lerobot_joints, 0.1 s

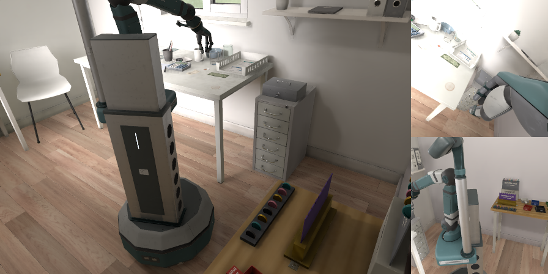R joints 33 -18 131 29 1, 391 -200 263, 0 1 -100, 83 -56 0, 14, tips 15 33 125, 21 61 126, 4 61 126. Torso joints 522. Base. Camera -1110 -546 659, 83 21 -52, 21 -98 -5
{"j1.pos": 33.5, "j2.pos": -17.7, "j3.pos": 131.4, "j4.pos": 29.3, "j5.pos": 0.7, "grip.pos": 14, "thumb_x.pos": 15.3, "thumb_y.pos": 32.6, "thumb_z.pos": 124.6, "index_x.pos": 21.1, "index_y.pos": 61.2, "index_z.pos": 125.9, "middle_x.pos": 4.2, "middle_y.pos": 61.1, "middle_z.pos": 125.6, "t1.pos": 521.6, "forward.pos": 0.0, "left.pos": 0.0, "turn_left.pos": 0.0}

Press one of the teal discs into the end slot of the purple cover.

{"j1.pos": 33.5, "j2.pos": -17.8, "j3.pos": 131.5, "j4.pos": 29.3, "j5.pos": 0.7, "grip.pos": 14, "thumb_x.pos": 15.2, "thumb_y.pos": 32.6, "thumb_z.pos": 124.7, "index_x.pos": 21.1, "index_y.pos": 61.1, "index_z.pos": 125.9, "middle_x.pos": 4.1, "middle_y.pos": 60.8, "middle_z.pos": 125.6, "t1.pos": 521.6, "forward.pos": -8.4, "left.pos": 0.0, "turn_left.pos": 0.0}
